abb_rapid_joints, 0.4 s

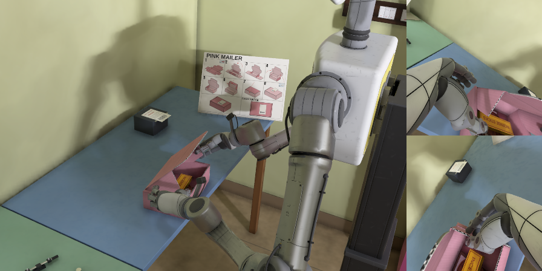R joints 11 33 -61 110 -27 -67 172, 546 -112 133, 66 60 -45, 45 -80 -41, 6, tips 16 36 135, 25 57 136, 7 60 136, -11 58 131. L joints -10 39 -37 109 -35 -14 143, 493 171 153, 39 -84 -38, -89 -45 8, 81, tips 11 -2 134, 25 -99 136, 7 -99 135, -11 -100 131. Torso joints 897. Base. Camera -113 1178 1051, 38 -77 -51, -89 -46 3
T_ROB_R: MoveAbsJ [11.1,33.5,-61.1,110.3,-26.5,-67.1,172.1], vmax, fine, tool0;
T_ROB_R: g_MoveTo 6.1;
T_ROB_R: Set_thumb [16.0,35.9,135.3];
T_ROB_R: Set_index [25.3,56.5,135.6];
T_ROB_R: Set_middle [7.3,59.8,136.3];
T_ROB_R: Set_ring [-11.2,58.2,130.9];
T_ROB_L: MoveAbsJ [-10.2,39.0,-36.8,108.8,-35.0,-14.2,142.6], vmax, fine, tool0;
T_ROB_L: g_MoveTo 81.2;
T_ROB_L: Set_thumb [10.6,-2.0,134.2];
T_ROB_L: Set_index [25.0,-99.3,135.6];
T_ROB_L: Set_middle [6.7,-99.5,135.2];
T_ROB_L: Set_ring [-11.1,-100.2,131.2];
Set_torso [896.7];
Set_base [0.0,0.0,0.0];

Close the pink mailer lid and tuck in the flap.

T_ROB_R: MoveAbsJ [11.1,33.5,-61.1,110.1,-26.5,-66.6,172.2], vmax, fine, tool0;
T_ROB_R: g_MoveTo 0.1;
T_ROB_R: Set_thumb [18.3,43.8,133.4];
T_ROB_R: Set_index [24.6,53.8,134.7];
T_ROB_R: Set_middle [6.7,54.6,134.2];
T_ROB_R: Set_ring [-11.2,58.0,130.8];
T_ROB_L: MoveAbsJ [-11.3,30.3,-27.0,100.0,-44.0,3.3,131.5], vmax, fine, tool0;
T_ROB_L: g_MoveTo 81.7;
T_ROB_L: Set_thumb [10.8,-2.3,134.1];
T_ROB_L: Set_index [25.0,-99.4,135.6];
T_ROB_L: Set_ring [-11.1,-100.1,131.3];
Set_base [0.1,0.0,0.0];
